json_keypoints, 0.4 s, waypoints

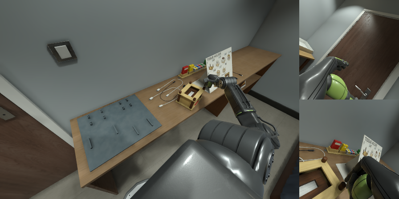R 299 -786 140, 29 -21 -93, 60 -72 35, 0, tips 21 44 80, 17 48 124, 6 43 74, -10 40 67, -22 38 60. L 254 436 388, 90 -44 0, -42 -85 -33, 96, tips 15 12 123, 21 -106 124, 4 -106 125, -13 -107 122, -28 -104 102. Base. Head -40 45. Camera 80 -54 633, 54 -45 -71, -64 -77 0
{"right": {"points": [263.8, -760.9, 251.6, 292.7, -779.0, 136.1, 304.6, -793.5, 143.0], "thumb": [21.0, 44.3, 80.5], "index": [17.1, 48.2, 124.5], "middle": [5.8, 43.1, 74.5], "ring": [-10.4, 40.1, 66.5], "little": [-22.5, 38.2, 59.5]}, "left": {"points": [146.0, 488.8, 388.3, 229.5, 386.7, 369.3, 277.9, 485.0, 407.4], "thumb": [15.0, 12.0, 123.1], "index": [21.1, -105.6, 124.2], "middle": [4.0, -106.2, 125.3], "ring": [-12.6, -106.9, 121.5], "little": [-28.2, -104.4, 102.2]}, "base": [0.0, 0.0, 0.000], "head": [-0.699, 0.792]}

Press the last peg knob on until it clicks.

{"right": {"points": [261.5, -760.4, 243.0, 289.8, -776.6, 127.1, 301.7, -791.2, 133.7], "thumb": [21.3, 44.1, 80.3], "index": [16.7, 48.2, 124.5], "middle": [5.8, 42.8, 74.6], "ring": [-10.4, 39.5, 67.3], "little": [-22.4, 38.2, 59.4]}, "left": {"points": [145.9, 488.9, 388.2, 229.4, 386.8, 369.2, 277.8, 485.2, 407.2]}, "head": [-0.697, 0.792]}
